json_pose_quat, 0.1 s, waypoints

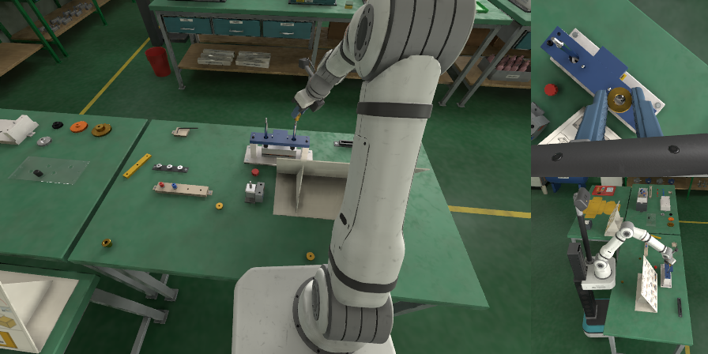R 663 9 241, 33 28 -90, 60 -80 -2, 25. Base. Head -2 53. Camera -2 148 764, 60 -2 -80, -4 -100 0
{"arm": {"position": [0.663, 0.009, 0.241], "rotation": [0.082, -0.925, -0.308, -0.207], "gripper": 0.025}, "base": [0.000, 0.000, 0.000], "head": [-0.035, 0.932]}

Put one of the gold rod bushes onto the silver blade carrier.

{"arm": {"position": [0.664, 0.010, 0.237], "rotation": [0.082, -0.925, -0.308, -0.208], "gripper": 0.000}, "head": [-0.019, 0.935]}
